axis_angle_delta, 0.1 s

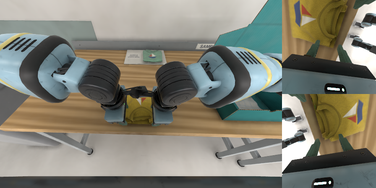R 407 -52 52, 18 9 -98, 98 0 18, 62. L 409 64 52, 15 -9 -98, -99 -1 -15, 59. Base. Head 0 50. Camera 222 0 401, 64 0 -77, 0 -100 0

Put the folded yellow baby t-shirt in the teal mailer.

right position: 0.1 -0.1 -0.2; gripper: 5.9
left position: 0.0 0.0 -0.2; gripper: 5.6
base: 0.0 0.0 0.0
